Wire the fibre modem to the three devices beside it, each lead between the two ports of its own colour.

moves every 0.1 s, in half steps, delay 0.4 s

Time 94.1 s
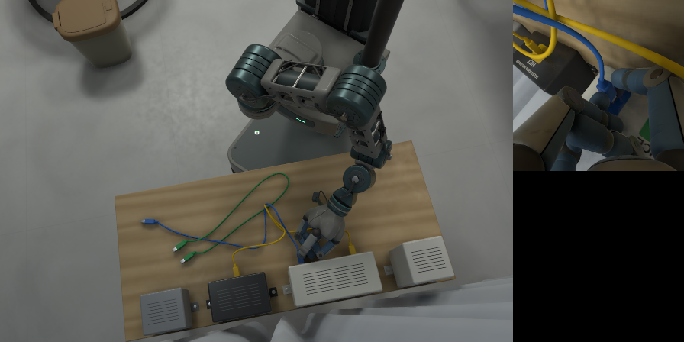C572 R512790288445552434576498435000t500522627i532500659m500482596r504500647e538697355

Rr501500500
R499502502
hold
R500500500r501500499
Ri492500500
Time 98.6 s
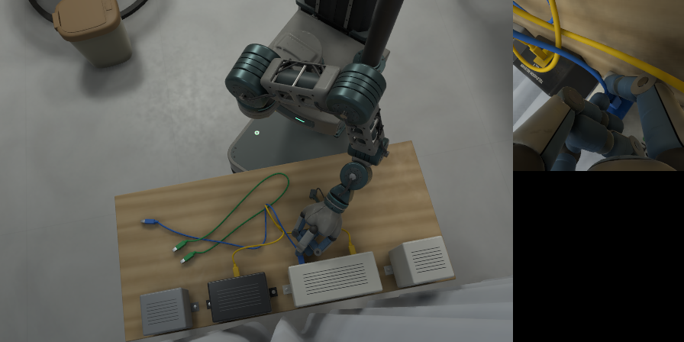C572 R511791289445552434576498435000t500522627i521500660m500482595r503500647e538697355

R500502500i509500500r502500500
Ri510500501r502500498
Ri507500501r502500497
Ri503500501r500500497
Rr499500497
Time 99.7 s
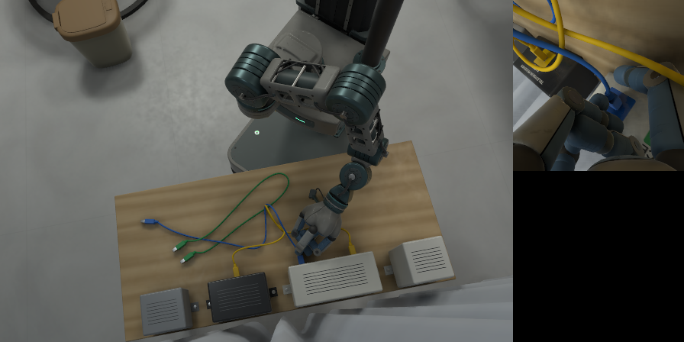C572 R510791289445552434576498435000t500522627i537500661m500482595r503500646e537697355

R519492522r503500500
R531478541498504496500i500500499r503500500
R519444544486516481500r502500499e477456550
R486420533477528466500r501500499
R435432527472536458500
R398462522469538459500
R377488521469538459500
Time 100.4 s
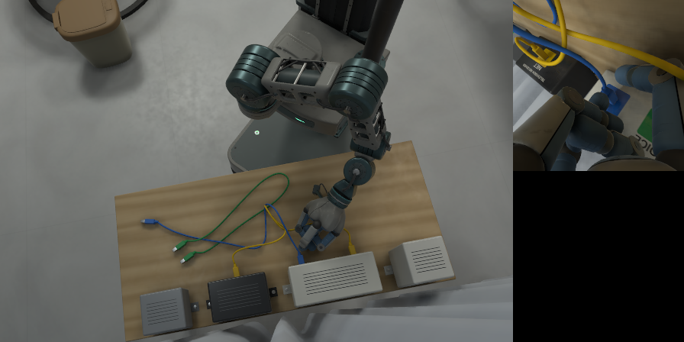C572 R514789293445552434576497435000t500522627i538500658m500482595r503500648e539695359

R373500523469536459500
R375504524469536459500
R375506524469538459500
R375506524469540459500
R375508524471540460500
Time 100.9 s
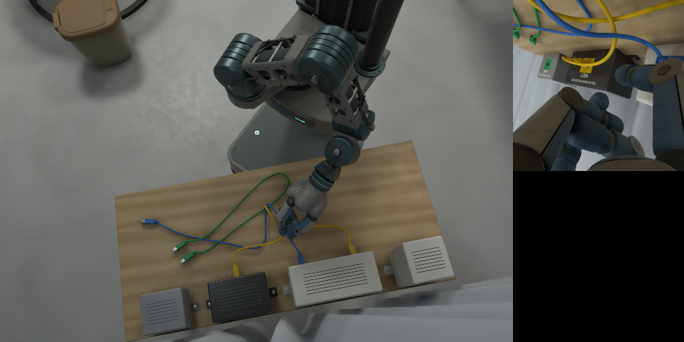C572 R497776301445555437546458422000t500522627i538500658m500482595r503500648e520682368

R378508523470540462500
R377508521470540462500
R379508522468540461500
R379508522468540461500
R380506523469540463500e412498529
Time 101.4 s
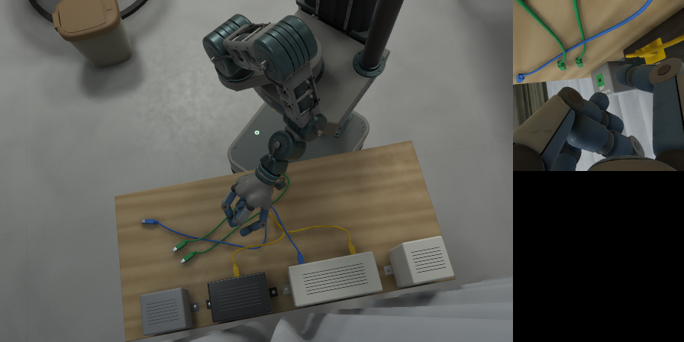C572 R464778307444558441499428430000t500522627i538500658m500482595r503500648e500678371

R382508521469540463500
R383512519469540463500
R387522517471540464500
R410534513476534470500
R439542510481524478500
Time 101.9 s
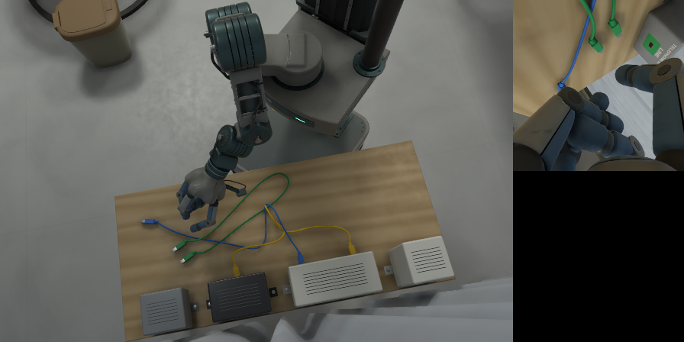C572 R433780313444562445451421462000t500522627i538500658m500482595r503500648e478677375

R469542504489512488500
R487536501
R499520502500500500500
hold
hold
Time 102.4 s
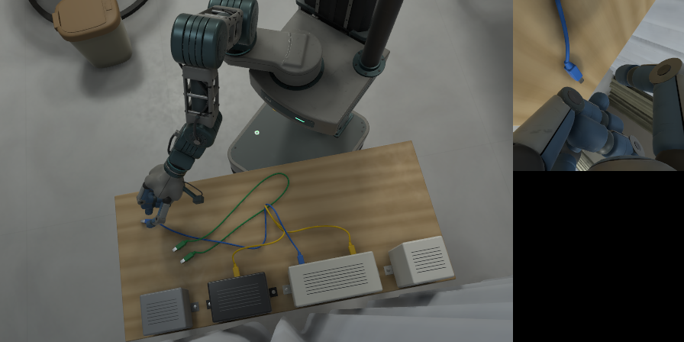C572 R408787317444564447425434500000t500522627i538500658m500482595r503500648e460681377

hold
hold
R503518502
R508538505
R507544504
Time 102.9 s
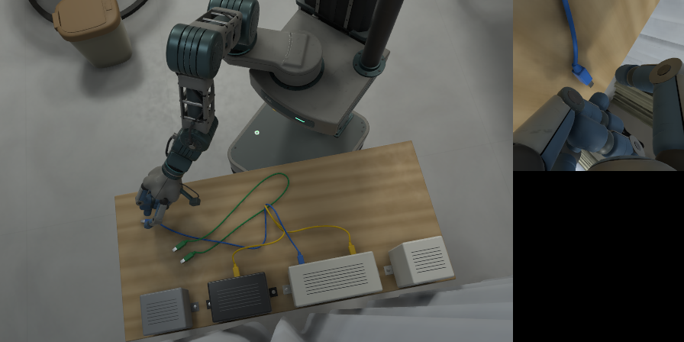C572 R406792318444564447424436502000t500522627i538500658m500482595r503500648e458685375

R503536499
R499528497
R500520496
R501510498
hold
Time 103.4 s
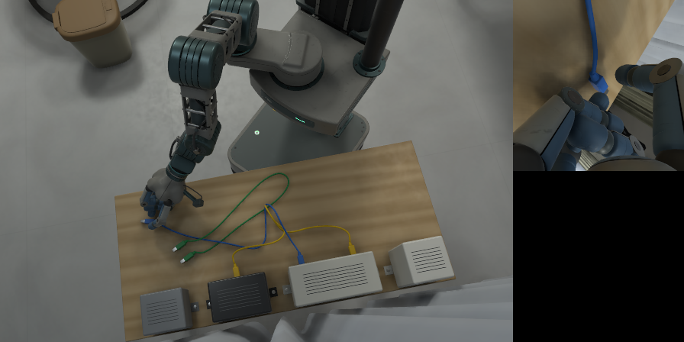C572 R407798318444564447424436502000t500522627i538500658m500482595r503500648e458689371

Rr502500498
Rr501500498
hold
Ri493500501r501500499
hold
Ri493500501
Ri493500501
Ri493500501
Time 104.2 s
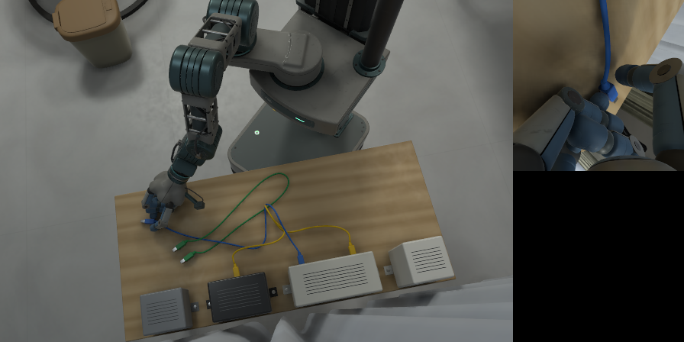C572 R407802318444564447424436502000t500522627i538500658m500482595r503500647e457693369

Ri493500501
Ri493500500r503500498
Ri493500500r504500498
Ri493500500r506500497
Ri493500500r507500496
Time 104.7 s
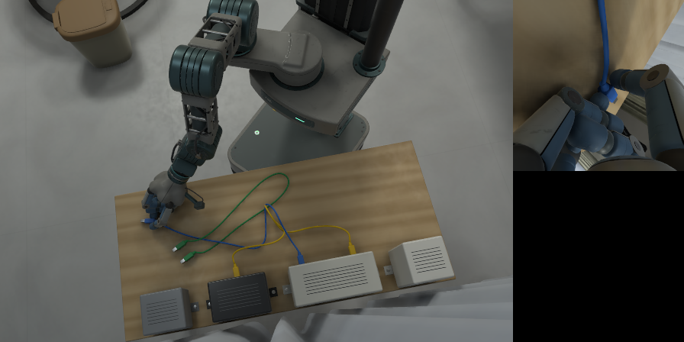C572 R407802318444564447424436502000t500522627i530500660m500482595r502500647e457693369

Ri492500500r508500495
Ri491500498
hold
R498496499
R498474499
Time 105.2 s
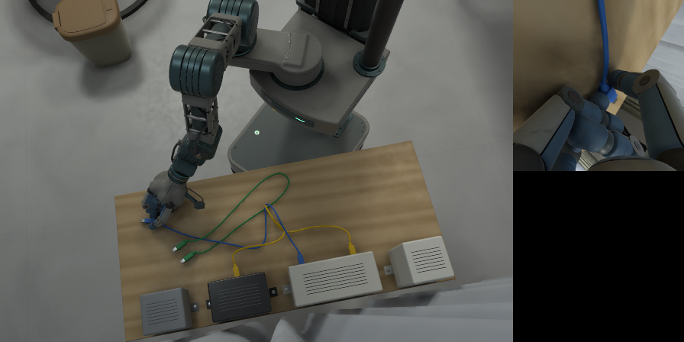C572 R407802318444564447424435502000t500522627i528500663m500482595r503500648e457693369

R500444500
R509414504506494506500
R521400504511484512500
R547408504518478516500
R575426506519476519500e557444549
R599454505519474522500e569466530
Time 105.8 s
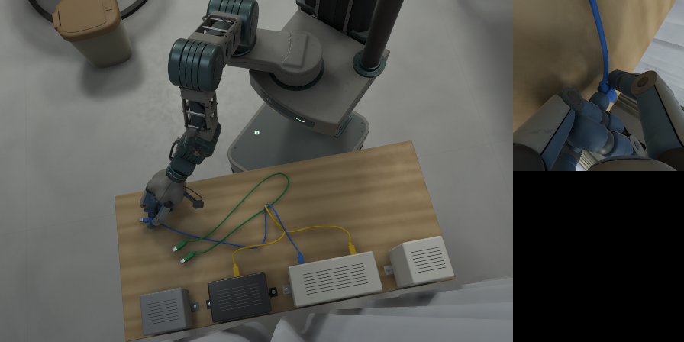C572 R407796318444564447424436502000t500522627i527500664m500482595r503500648e458688372

R610478507519474522500
R613494506521474523500
R615502506521474523500
R617502504519472522500
R617502504519472522500
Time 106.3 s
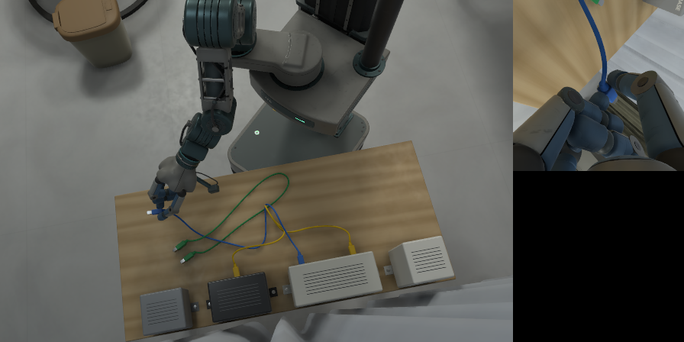C572 R422776319445564446435427480000t500522627i527500664m500482595r503500648e469672384

R615502506518474524500
R615502506518474524500
R615500506520474525500
R617500504521474523500
R617500504519474522500
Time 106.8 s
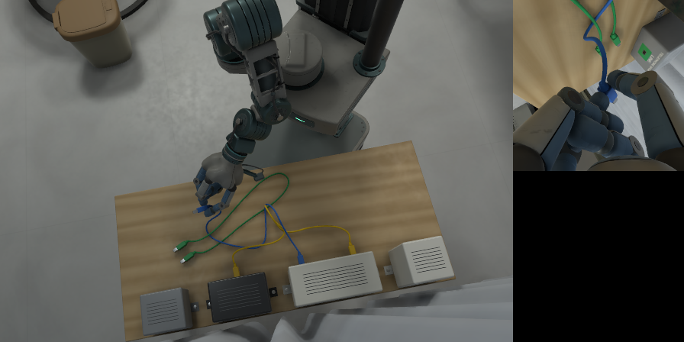C572 R451775321446563444458422453000t500522627i527500664m500482595r503500648e489672383

R615500503519474522500
R615500503520476525500e565508492
R615500503520476525500e572506480
R616498501518474524500e576500478
R613496502518474524500e578500479
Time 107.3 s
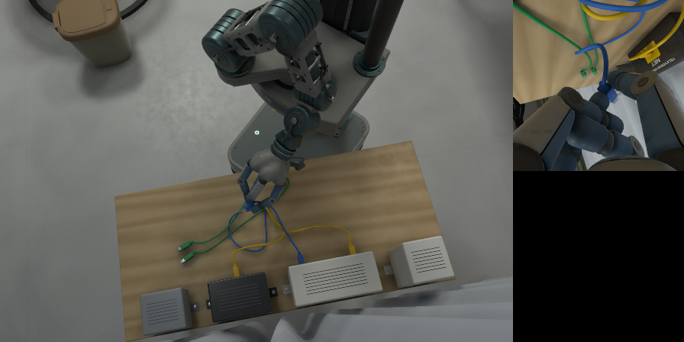C572 R481775322447561442488426433000t500522627i527500664m500482595r503500648e506674385

R613496502518474524500e581504481
R616498501520474525500e577512488
R618496502518474524500
R615496503518476524500
R614496500517476525500
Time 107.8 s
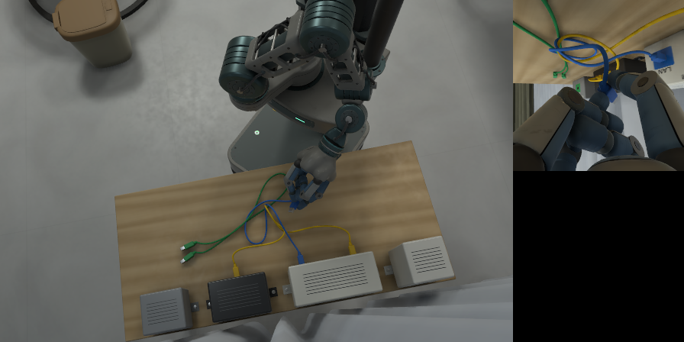C572 R511775322447560440519439423000t500522627i527500664m500482595r503500648e525675381

R615496498517474525500
R615496498518474524500
R614498497518474524500
R612508489517474525500
R605520477515474524500
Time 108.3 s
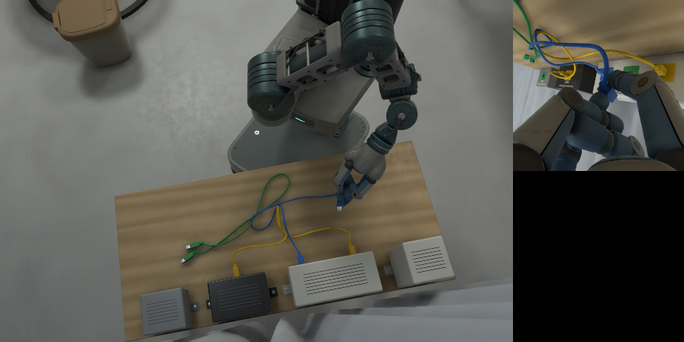C572 R541774323448559438548461422000t500522627i527500664m500482595r503500648e544680379

R586538463515476524500
R565552451515478521500
R539554451510486514500
R519546460504492505500
R507534471
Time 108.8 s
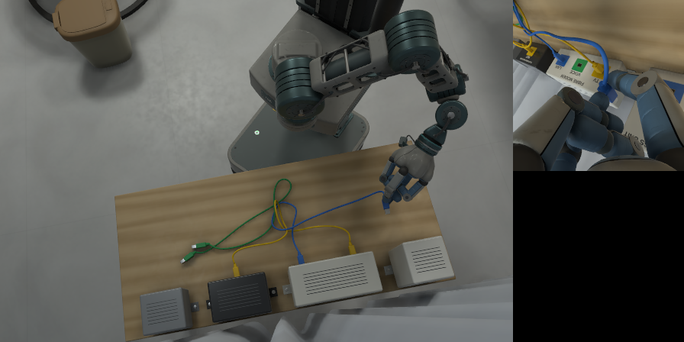C572 R570775320449558436571486431000t500522627i527500664m500482595r503500648e567687377

R503524481
R500512488
hold
hold
hold
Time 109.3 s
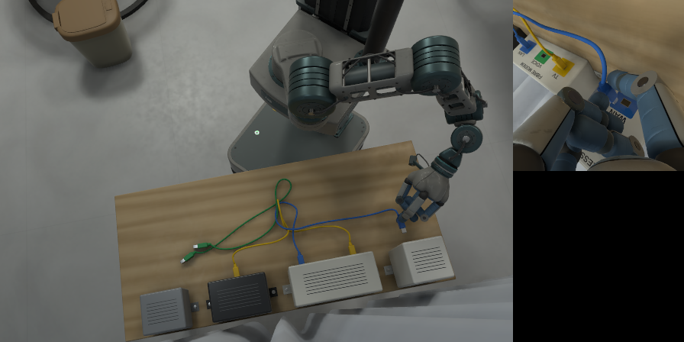C572 R580787309449557436578500438000t500522627i527500664m500482595r503500648e579699371

R508504491495502504500
R515508484490506508500
R519510481490506508500
R516508482491504506500
R509504482
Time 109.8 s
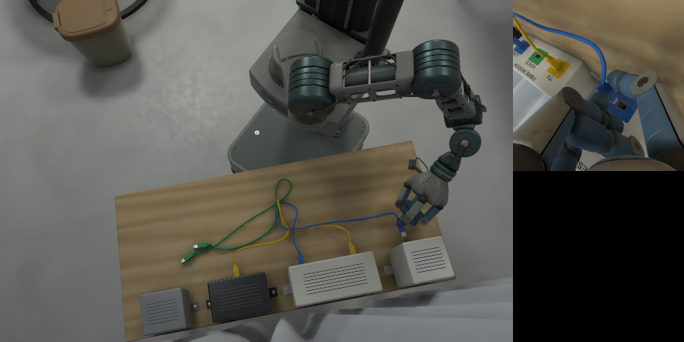C572 R580788308450557435579499438000t500522627i527500664m500482595r503500648e580700370

R505502484
R503498485
R501498487
hold
hold
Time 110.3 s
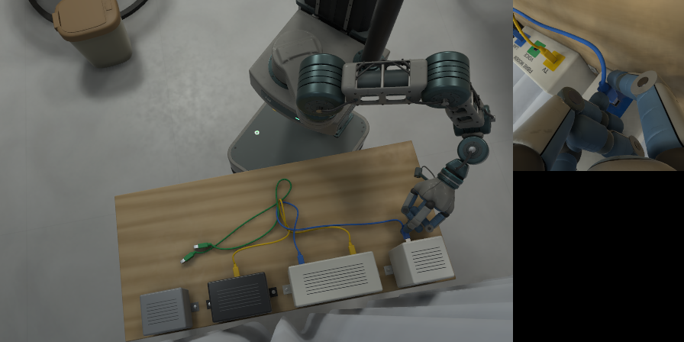C572 R583790303444550434576499435000t500522627i527500664m500482595r503500648e588709369

hold
Ri500500498r500500498
Ri483500494
Rr501500497
Rr503500496
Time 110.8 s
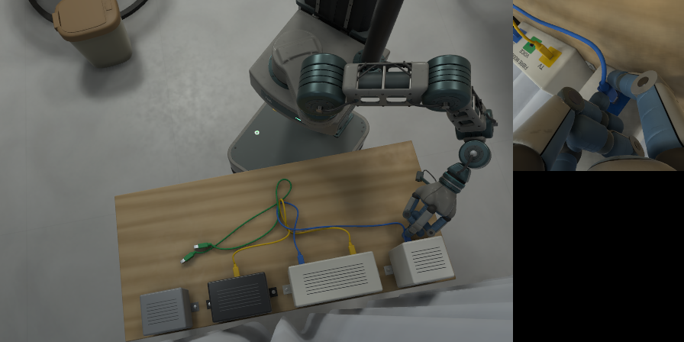C572 R584790301444550434576499435000t500522627i527500664m500482595r504500648e588709367

Rr506500496
Rr509500495
Rr508500497
hold
hold
